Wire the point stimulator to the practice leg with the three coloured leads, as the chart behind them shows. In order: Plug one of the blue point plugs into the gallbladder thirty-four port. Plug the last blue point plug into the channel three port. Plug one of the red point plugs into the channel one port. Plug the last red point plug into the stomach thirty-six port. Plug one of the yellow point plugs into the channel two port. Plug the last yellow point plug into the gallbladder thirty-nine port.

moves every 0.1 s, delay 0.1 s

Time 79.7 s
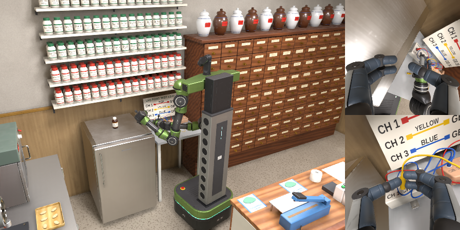C524 R457821925471518594595517526003t500490627i512510630m488511631e575805874 L431794870481573566551450570021t500520630i512482630m488482631e504809810

R493507520518493486500
R495506517513495490500
R495505516507497494500
R497504513
R498502508
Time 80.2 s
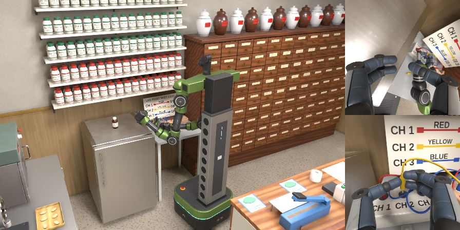C524 R453824934465501594593492535003t500490627i512510630m488511631e573803877 L431794870481573566551450570021t500520630i512482630m488482631e504809810

hold
hold
hold
hold
hold
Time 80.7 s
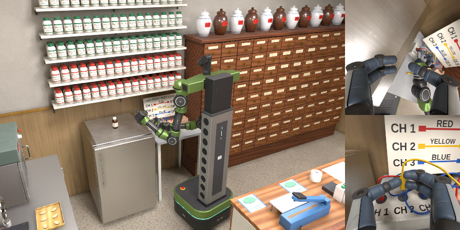C524 R452824936464501593593491536003t500490627i512510630m488511631e572803878 L431794870481573566551450570021t500520630i512482630m488482631e504809810

hold
hold
hold
R502500499503500502500
R503500498505500503500
R503502498
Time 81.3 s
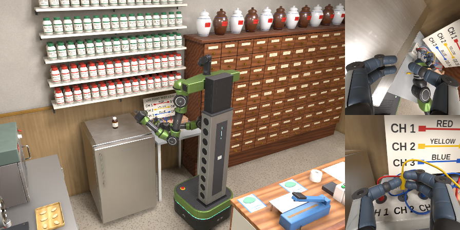C524 R452824936465499594593491535003t500490627i512510630m488511631e572803878 L431794870481573566551450570021t500520630i512482630m488482631e504809810

R502503498502500502500
R501505499
R501506499
R501506500
R501506500
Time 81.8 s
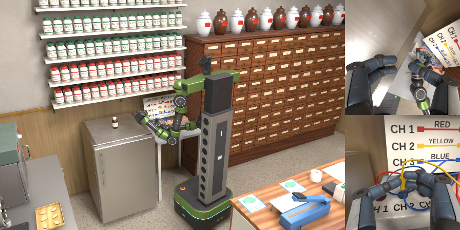C524 R453826935465496593593492535003t500490627i512510630m488511631e571803878 L431794870481573566551450570021t500520630i512482630m488482631e504809810

R501505500
R501505500
hold
hold
hold
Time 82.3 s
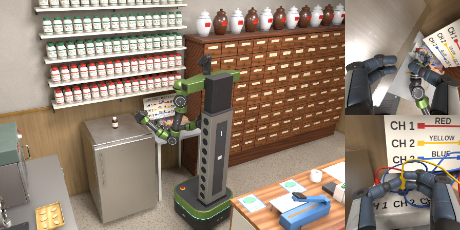C524 R452828935465496593593492535003t500490627i512510630m488511631e570802878 L431794870481573566551450570021t500520630i512482630m488482631e504809810

hold
R502504499
R502508499
R502511499
R502513499
R502512499
R502513499
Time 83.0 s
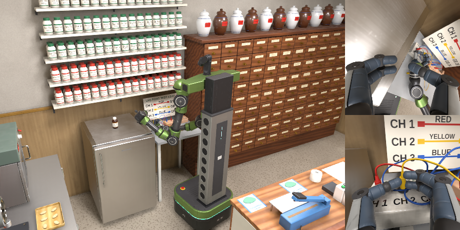C524 R452830935465495593593493535003t500490627i512510630m488511631e569801878 L431794870481573566551450570021t500520630i512482630m488482631e504809810

hold
hold
R503505499
R503501499
R503500499
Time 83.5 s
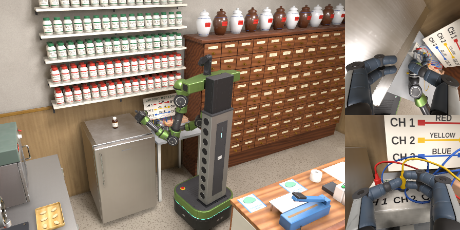C524 R452831935465495593593493535003t500491626i512510630m488511631e568801878 L431794870481573566551450570021t500520630i512482630m488482631e504809810

R503500499500499500500
hold
hold
hold
hold
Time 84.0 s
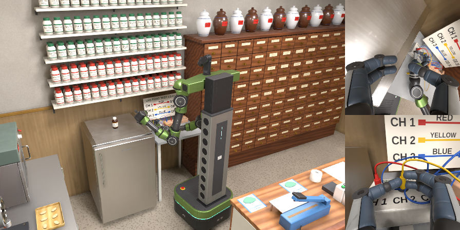C524 R452830935464496593593492536003t500491626i512510630m488511631e569802878 L431794870481573566551450570021t500520630i512482630m488482631e504810810

R502498499
R502495499
R502492500
R502489499
R501487499t500509495i500491495m500489494
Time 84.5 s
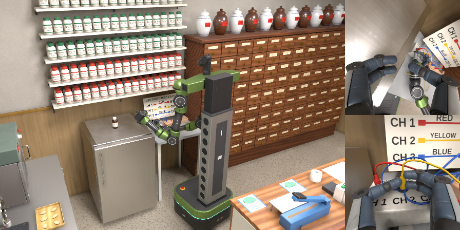C524 R452830935464496593593492536002t500491626i512510630m488511631e570802878 L431794870481573566551450570021t500520630i512482630m488482631e504810810

R501486499t500507497i500493496m500491495
R502492500t500505498i500495497m500493496
R501495500
R501498499t500507496i500493496m500492495
R502498497
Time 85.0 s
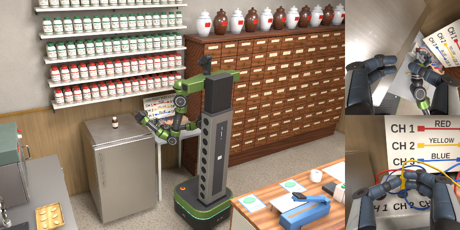C524 R452826935464496593593492536004t500490628i512510631m488511631e571803878 L431794870481573566551450570021t500520630i512482630m488482631e504809810

R503498494
R503499491t500508495m500491494
R503499488t500509495i500492495m500490494
R504500486
R504500485
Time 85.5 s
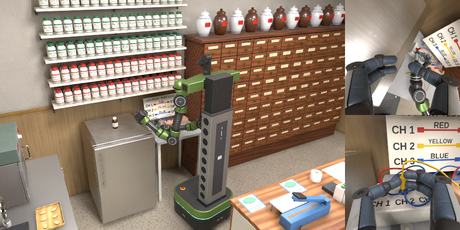C524 R453826932464496593593492536003t500490627i512510630m488511631e572803877 L431794870481573566551450570021t500520630i512482630m488482631e504809810

R504500486t500510494i500491495m500489494
R503498488
R503498491t500511493i500490494m500488493
R502499495
hold
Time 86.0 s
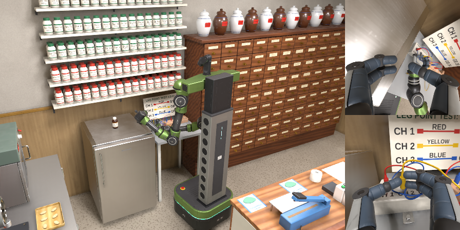C524 R454826927464496593593492536003t500490627i512510630m488511631e574804875 L431794870481573566551450570021t500520630i512482630m488482631e504809810

Rt500512492i500489493m500487492
hold
hold
R501496500
R501493501
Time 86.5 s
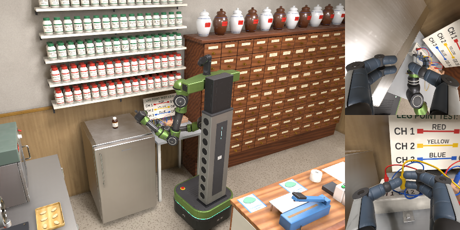C524 R454826927464496593593492536002t500491627i512510630m488511631e574804875 L431794870481573566551450570021t500520630i512482630m488482631e504809810

R500489503
R500488507
R500490512
R500494516
R500498517
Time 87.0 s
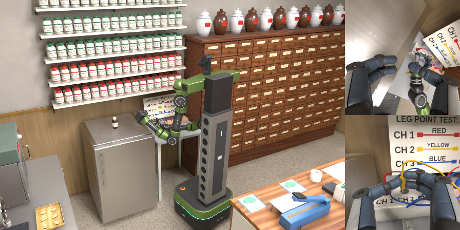C524 R454823929464496593593492536002t500491627i512510630m488511631e574804876 L431794870481573566551450570021t500520630i512482630m488482631e504809810

R499501515
R498502512
R498501508
R499500505
R500500502
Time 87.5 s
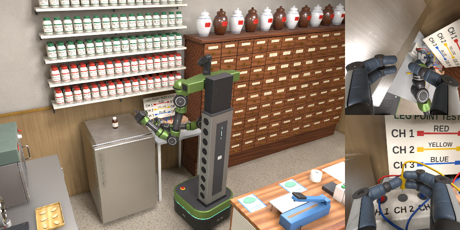C524 R453823935464496593593492536002t500491627i512510630m488511631e573803878 L431794870481573566551450570021t500520630i512482630m488482631e504809810

hold
hold
hold
R501504500
R501509500
R501511500
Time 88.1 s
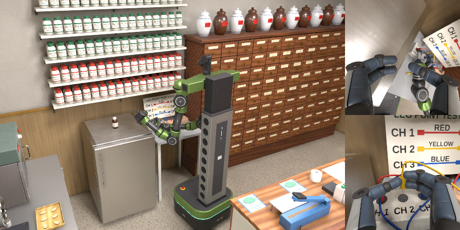C524 R452825935464496593593492536002t500491627i512510630m488511631e572803878 L431794870481573566551450570021t500520630i512482630m488482631e504809810

R501509500500501500500
R501507500
R501506500
R501506500
R501506500
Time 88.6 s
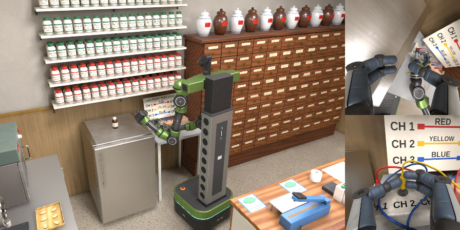C524 R452828935465495593593492535002t500491627i512510630m488511631e570802878 L431794870481573566551450570021t500520630i512482630m488482631e504809810

R502507499
R502509499
R502511499
R501512500
R502513500
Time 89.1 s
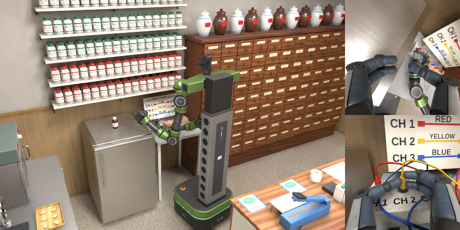C524 R452830935465495593593492535002t500491627i512510630m488511631e568801878 L431794870481573566551450570021t500520630i512482630m488482631e504809810

R502513500
R502510499
R502509499
R503505499
R503500499
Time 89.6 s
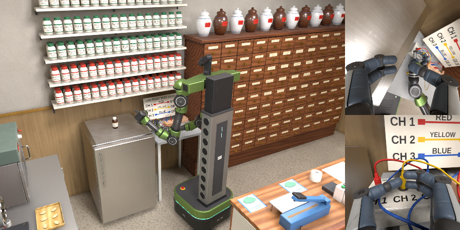C524 R452831935465495594593492535002t500491626i512510630m488511631e567801879 L432794870481573566551450570021t500520630i512482630m488482631e504809810

hold
R502499499
hold
R502500499
hold
hold
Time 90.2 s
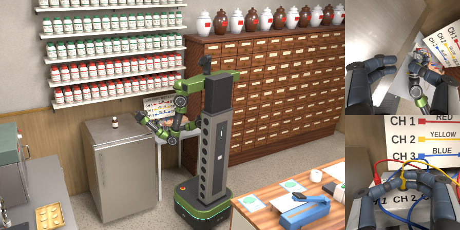C524 R452831935465496593593492535002t500491626i512510630m488511631e569802878 L431794870481573566551450570021t500520630i512482630m488482631e504810810

Rt500510494i500490495m500488493
R502500498t500502498i500497497m500495496
Rt500493502i500505500m500504499
R502499497t500490503i500508500m500507499
R504498491t500490503i500509501m500507499
R507496486499501501500i500506501m500507500
R508494482495502504500t500498501i500502501
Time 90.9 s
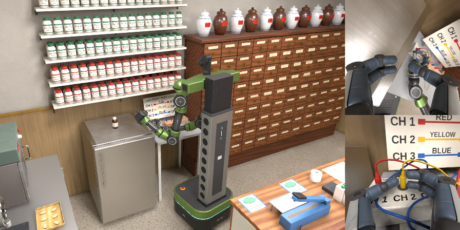C524 R452831934465496593593492535016t500483629i512516630m488516630e569802878 L431794870481573566551450570021t500520630i512482630m488482631e504809810

R507491483490504508500m500503500
R506487484485507512500t500501500m500499500
R507486483481509515500
R509487482477510516500i500500499
R510490481475510517500
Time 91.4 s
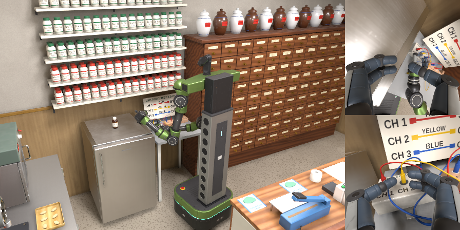C524 R455828927471507595596508528021t500481630i512518631m488519630e572803875 L431794870481573566551450570021t500520630i512482630m488482631e504809810

R512492480473510516500m500499500
R512494480472511515500
R513496480471511514500
R513497481471510513500
R514498481470510512500
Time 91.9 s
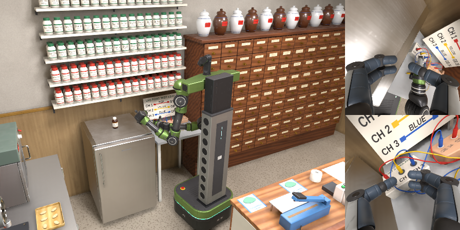C524 R460825919480538590593537505020t500481630i512518630m488518630e574804872 L431794870481573566551450570021t500520630i512482630m488482631e504809810

R514497481470509510500
R514498481469509509500
R514498481469509508500
R514500481469509506500
R513501482468509505500
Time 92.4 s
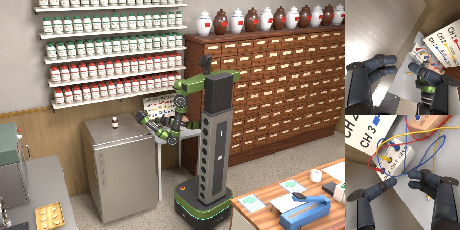C524 R466826910482572567584546473020t500481630i512518630m488518630e576805871 L431794870481573566551450570021t500520630i512482630m488482631e504809810

R513504482468508502500
R513507483468508500500
R511510486470507497500
R508512490472507495500
R505513495476506494500
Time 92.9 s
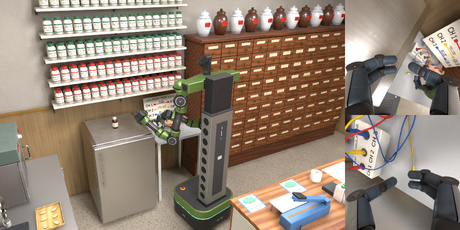C524 R471829902486594530578529445020t500481630i512518630m488518630e576805874 L431794870481573566551450570021t500520630i512482630m488482631e504809810

R503512498481505494500
R502509499486504495500
R502506500490503496500
hold
hold
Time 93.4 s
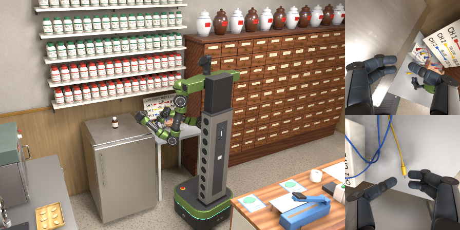C524 R472834900495600504575506434020t500481630i512518630m488518630e571803877 L431794870481573566551450570021t500520630i512482630m488482631e504809810

R501500500
hold
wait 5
R501503500
R501508500
R501514501500499500500
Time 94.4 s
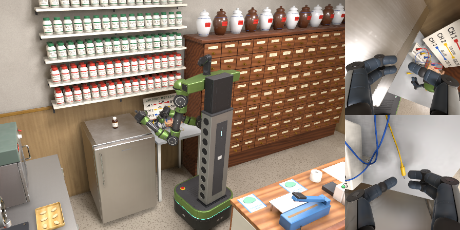C524 R472835900496600502575504434020t500481630i512518630m488518630e570802877 L431794870481573566551450570021t500520630i512482630m488482631e504809810

R501517501
R501520501
R502522500
R502521500
R502518500
